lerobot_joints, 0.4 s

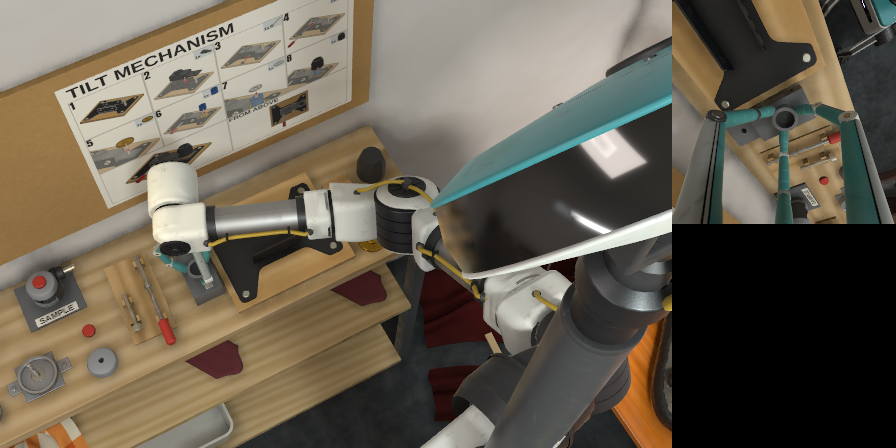R joints 62 9 -76 71 60 -89 -53, 635 16 53, 0 0 -100, -37 93 0, 33, tips 0 -21 199, 21 12 199, -21 12 199. Torso joints 434. Base. Camera -82 255 1610, 36 -28 -89, -62 -79 0
{"j1.pos": 62.1, "j2.pos": 9.4, "j3.pos": -75.6, "j4.pos": 71.1, "j5.pos": 60.4, "j6.pos": -89.2, "j7.pos": -53.3, "grip.pos": 19, "thumb_x.pos": 0.0, "thumb_y.pos": -21.2, "thumb_z.pos": 198.7, "index_x.pos": 20.8, "index_y.pos": 12.4, "index_z.pos": 199.3, "middle_x.pos": -20.6, "middle_y.pos": 11.6, "middle_z.pos": 199.2, "t1.pos": 433.6, "forward.pos": 0.0, "left.pos": 0.0, "turn_left.pos": 0.0}

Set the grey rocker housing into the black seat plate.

{"j1.pos": 63.4, "j2.pos": 11.0, "j3.pos": -73.7, "j4.pos": 75.3, "j5.pos": 61.2, "j6.pos": -92.6, "j7.pos": -50.0, "grip.pos": 11, "thumb_x.pos": 0.0, "thumb_y.pos": 3.3, "thumb_z.pos": 190.9, "index_x.pos": -10.2, "index_y.pos": -6.5, "index_z.pos": 185.3, "middle_x.pos": 11.4, "middle_y.pos": -5.3, "middle_z.pos": 185.3, "t1.pos": 433.7, "forward.pos": 0.0, "left.pos": -0.1, "turn_left.pos": 0.0}
